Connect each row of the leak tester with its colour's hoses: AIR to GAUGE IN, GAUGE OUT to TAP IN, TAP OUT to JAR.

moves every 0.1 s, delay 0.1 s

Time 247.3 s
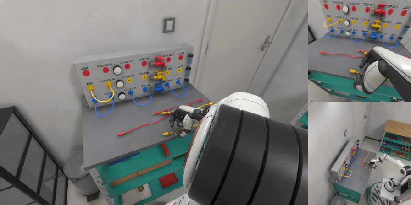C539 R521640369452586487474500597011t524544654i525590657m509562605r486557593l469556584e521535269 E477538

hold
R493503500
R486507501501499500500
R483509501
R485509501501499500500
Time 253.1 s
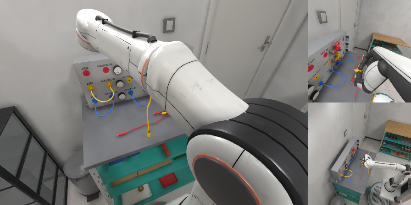C539 R484579396501590544596488524000t525551654i526578656m509564589r485561580l469559573e516535279 E477538

R497530550506510487500
R505537554505505486500
R509540553504501485500
R511542550504497485500t503513494i502490495
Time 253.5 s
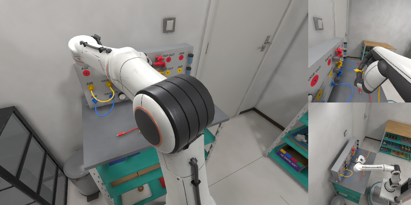C539 R484591417524583551594467509000t525551654i526578656m509564589r485561580l469559573e501542299 E477538

R512545547504493484500
R511543541504490482500
R507536530505487482500
R503526519504486484500
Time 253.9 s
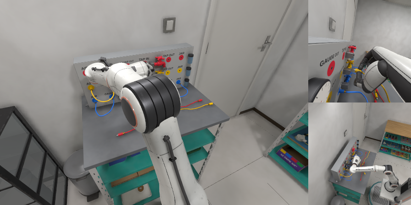C539 R487608437538572559582444516000t526551654i527578656m509564589r485561580l469559573e495549310 E477538

R503517511503487487500
R503511507502490490500
R503506504501494493500
R502504502500496495500
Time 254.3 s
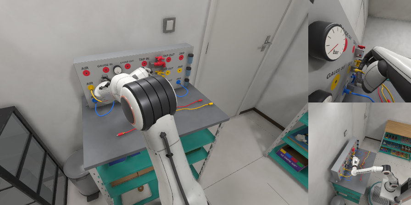C539 R488614442539562568567430526000t526551654i527578656m509564589r485561580l469559573e496549311 E477538

Rt501511494i501491496l500500499
R503500500t501507496i500495498
R502499500500500500500t501505497i500497499
hold
